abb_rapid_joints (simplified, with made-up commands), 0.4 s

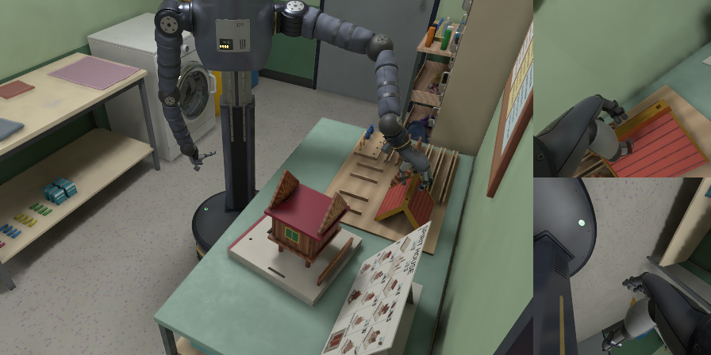R joints -6 13 -98 24 -83 32 -104, -157 -171 557, -63 68 -39, -27 -65 -71, 96, tips 15 -12 123, 21 106 124, 4 106 125, -13 107 122, -28 104 102. L joints 71 64 -100 70 -136 54 -88, 569 596 957, 3 5 -100, -51 -86 -6, 38, tips 15 -21 124, 24 -74 126, 7 -73 125, -10 -40 66, -21 -39 60. Torso joints 844. Base. Camera 1608 54 1821, -78 4 -62, 4 100 1
T_ROB_R: MoveAbsJ [-6.3,12.7,-98.3,23.7,-83.0,31.9,-103.5], v10, fine, tool0;
T_ROB_R: g_MoveTo 96.0;
T_ROB_R: Set_thumb [15.0,-12.0,123.1];
T_ROB_R: Set_index [21.1,105.7,124.2];
T_ROB_R: Set_middle [4.0,106.3,125.3];
T_ROB_R: Set_ring [-12.5,106.7,121.6];
T_ROB_R: Set_little [-28.2,104.4,102.2];
T_ROB_L: MoveAbsJ [71.3,64.1,-99.8,70.1,-136.2,53.7,-87.9], v10, fine, tool0;
T_ROB_L: g_MoveTo 37.9;
T_ROB_L: Set_thumb [14.6,-20.6,123.9];
T_ROB_L: Set_index [23.9,-73.6,125.9];
T_ROB_L: Set_middle [6.6,-73.4,125.2];
T_ROB_L: Set_ring [-9.7,-40.3,65.6];
T_ROB_L: Set_little [-21.4,-39.1,59.5];
Set_torso [843.7];
Set_base [0.0,0.0,0.0];

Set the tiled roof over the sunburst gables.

T_ROB_L: MoveAbsJ [70.3,63.3,-99.9,68.9,-136.4,52.7,-87.2], v30, fine, tool0;
T_ROB_L: Set_thumb [14.7,-20.6,124.0];
T_ROB_L: Set_index [23.8,-73.7,125.9];
T_ROB_L: Set_ring [-9.7,-41.2,64.9];
T_ROB_L: Set_little [-21.2,-39.3,60.0];
